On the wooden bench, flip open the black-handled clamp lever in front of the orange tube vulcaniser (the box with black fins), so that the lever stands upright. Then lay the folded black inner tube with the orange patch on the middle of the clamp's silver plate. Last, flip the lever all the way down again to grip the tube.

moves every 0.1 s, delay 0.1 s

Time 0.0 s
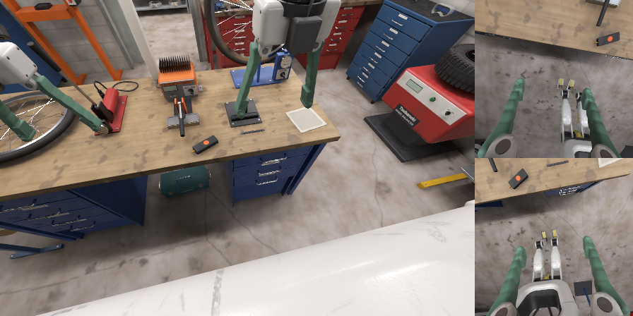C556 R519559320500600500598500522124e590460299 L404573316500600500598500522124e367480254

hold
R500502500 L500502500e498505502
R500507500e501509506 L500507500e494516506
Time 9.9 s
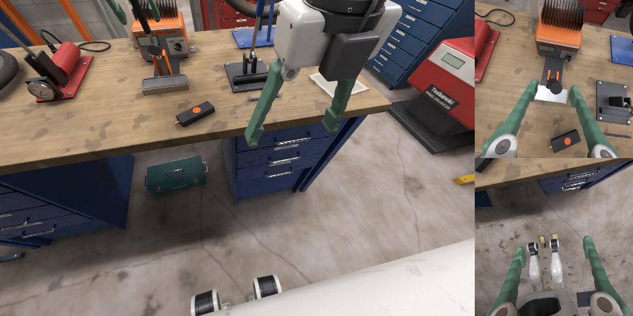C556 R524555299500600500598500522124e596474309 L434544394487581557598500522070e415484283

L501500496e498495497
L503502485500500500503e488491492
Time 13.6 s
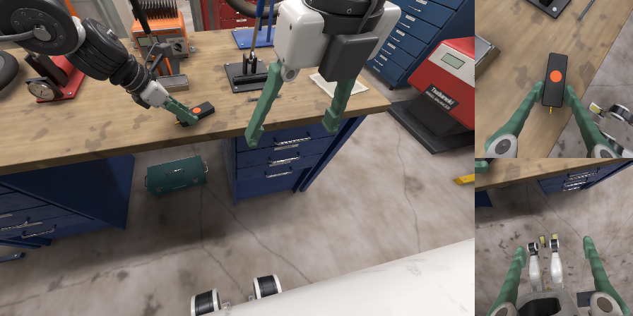C556 R524555299500600500598500522124e596475309 L463594353539587531562500421043e380511279

hold
hold
L500492500500500500493
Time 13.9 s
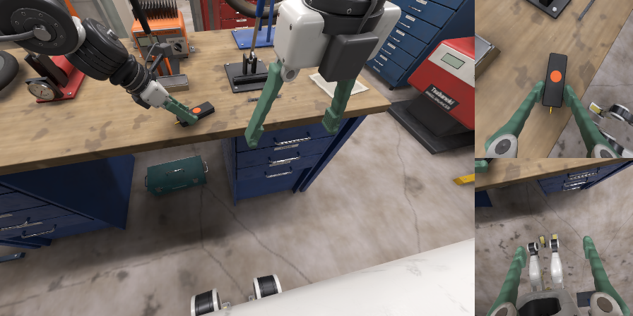C556 R524555299500600500598500522124e596475309 L463594353539587531562500421041e380511279

L499482500500501500504
L494470503502504501500
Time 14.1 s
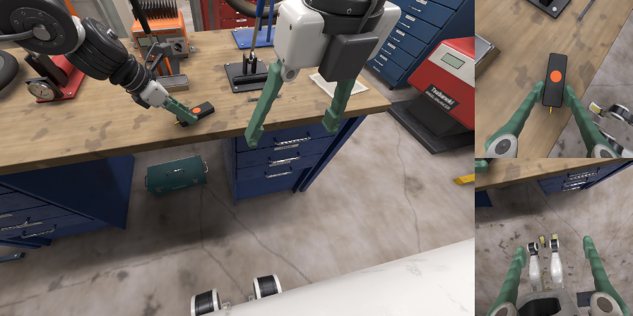C556 R524555299500600500598500522124e596475309 L463593353539587531562500421041e380510279

L487465507503507502500
L476474515504510502500e496483491
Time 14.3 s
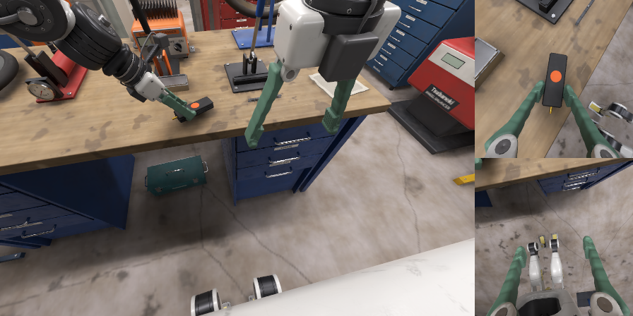C556 R524555299500600500598500522124e596475309 L462589353539587530561500420041e379507278

L466488521504512502500
L460498524505513502500
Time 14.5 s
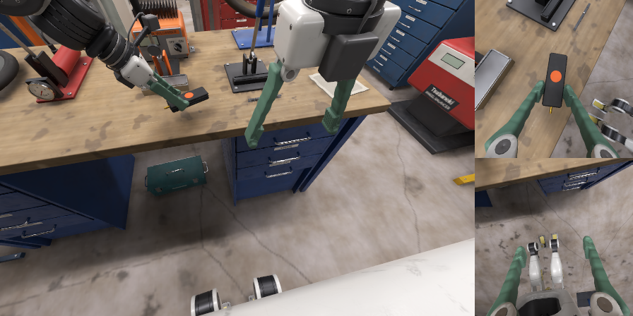C556 R524555299500600500598500522124e595475309 L459582355540587530556504417041e379504276

L459501525506513502500
L460502526506512502500
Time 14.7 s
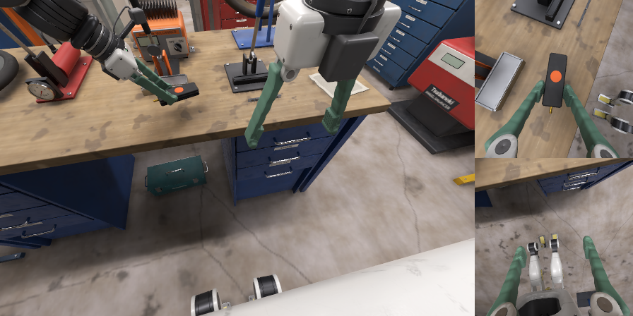C556 R524555299500600500598500522124e596475309 L449580361542586529545508411041e378503275

L464501529506512503500
L471502535505511503500
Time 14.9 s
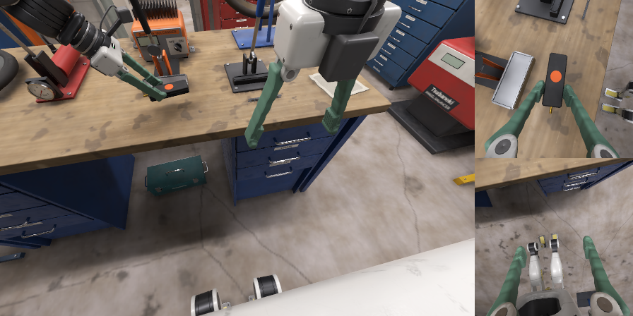C556 R524555299500600500598500522124e596475309 L440581367544585528536512407041e378504275

L478503540504509502500e534499521
L486504539503505502500e538504523
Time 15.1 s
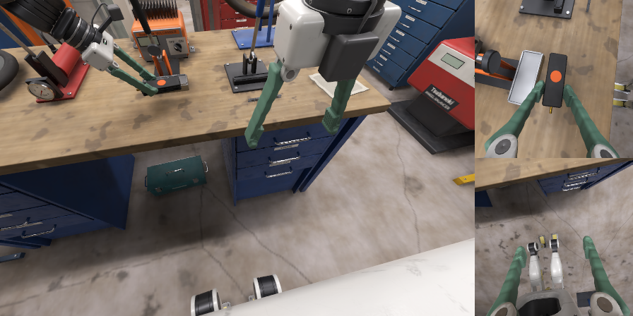C556 R524555299500600501598500522124e596474309 L433581374545585527527516405041e382505279

L491502535502502502500e539511524
L495502530e538514521
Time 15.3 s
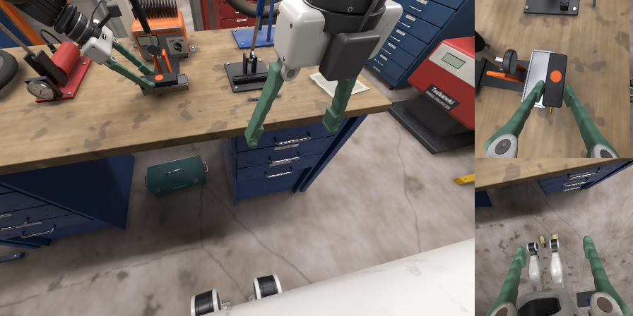C556 R524555299500600500598500522124e595474308 L429582382545585526522518404041e390505284

L497502523501500500500e531515516
L499501515
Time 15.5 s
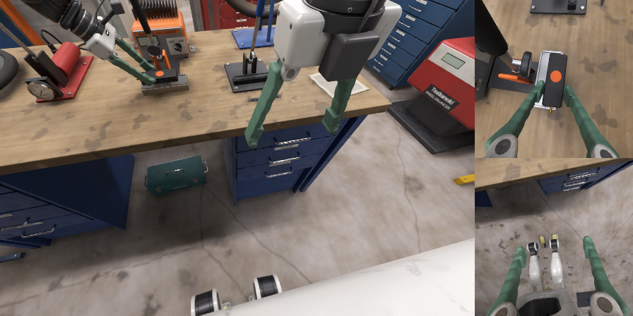C556 R524555299500600500598500522124e595475309 L428582388545585526521518404041e399509289

L499500507
hold
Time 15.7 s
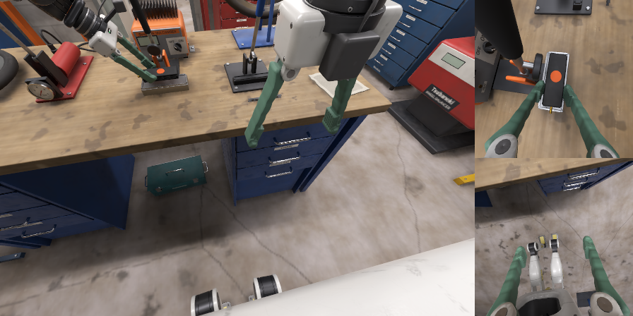C556 R524555299500600500598500522124e595474308 L428583392545585527521519404041e404511291

L500500500
hold
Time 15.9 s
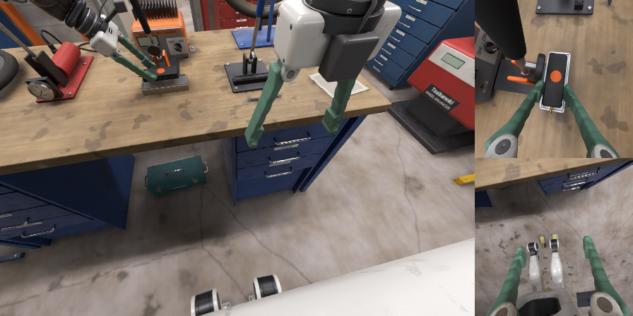C556 R524555299500600500598500522124e596475309 L428583393545585527521519404041e405512292

L501501500
L503503500
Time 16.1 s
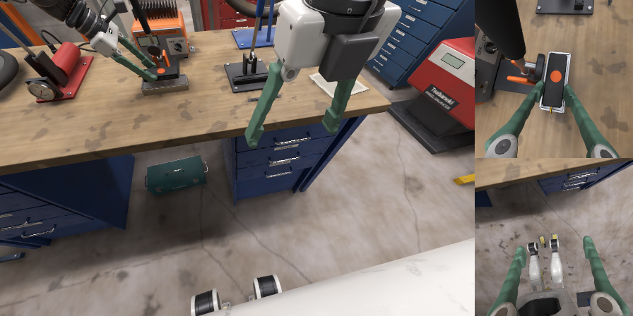C556 R524555299500600500598500522124e596475309 L428583393545585527521519404041e404512292

R500500500 L504505500
L504507500
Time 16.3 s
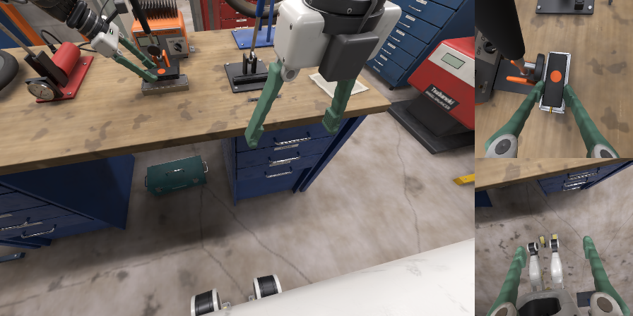C556 R524555299500600500598500522124e596475309 L428584393545585527522519404041e404512292

L503507500
L502506500
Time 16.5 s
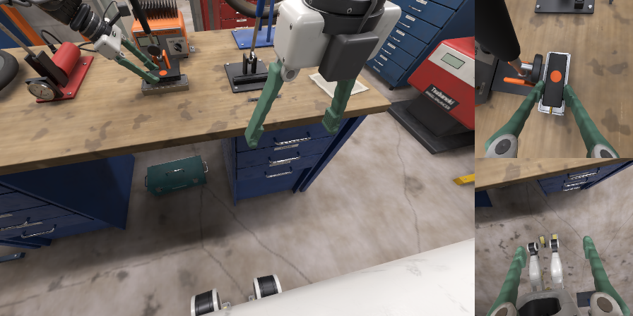C556 R524555299500600500598500522124e596475309 L429585393545585527522519404041e405513292

L500504500500500500516
L500502500
